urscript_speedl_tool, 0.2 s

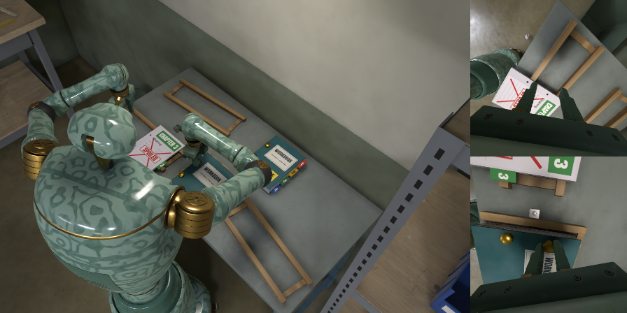R -138 1279 913, 1 100 0, 40 -1 91, 20. L -422 1212 1093, 1 100 0, 37 0 93, 44. Base. Camera 1353, 1 81 59, 100 -1 0

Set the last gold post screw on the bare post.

speedl(in_tool([-0.001, -0.001, 0.023, 0.00, 0.00, 0.00]), a=5) # right
rq_move(254) # right
speedl(in_tool([0.000, 0.000, 0.000, 0.00, 0.00, 0.00]), a=5) # left
rq_move(152) # left
set_base([0.000, 0.000, 0.00])
